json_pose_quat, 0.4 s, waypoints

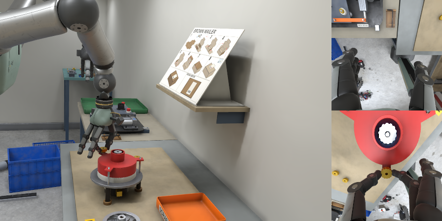R 449 -171 157, 1 -1 -100, -76 -64 0, 20, tips 0 -20 144, 23 80 144, 0 17 146, -23 84 143. L 398 392 323, 0 0 -100, 0 -100 0, 126, tips 0 76 145, 23 -74 147, 0 -74 147, -23 -74 147. Base. Camera 372 -1280 572, 25 94 -23, 97 -24 8
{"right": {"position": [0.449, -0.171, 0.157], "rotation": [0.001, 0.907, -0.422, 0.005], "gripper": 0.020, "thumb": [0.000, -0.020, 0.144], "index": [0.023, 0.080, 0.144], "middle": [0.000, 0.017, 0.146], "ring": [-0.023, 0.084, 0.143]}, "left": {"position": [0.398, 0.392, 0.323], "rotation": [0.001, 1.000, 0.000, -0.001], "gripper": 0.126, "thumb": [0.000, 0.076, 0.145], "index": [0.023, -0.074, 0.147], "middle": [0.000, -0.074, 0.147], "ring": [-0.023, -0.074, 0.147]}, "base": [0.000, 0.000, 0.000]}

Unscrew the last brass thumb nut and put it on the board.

{"right": {"position": [0.450, -0.171, 0.159], "rotation": [0.001, 0.985, -0.174, 0.003], "gripper": 0.005, "thumb": [0.000, -0.005, 0.139], "index": [0.023, 0.078, 0.145], "middle": [0.000, -0.004, 0.137], "ring": [-0.023, 0.082, 0.144]}, "left": {"rotation": [0.001, 1.000, 0.000, 0.000]}}
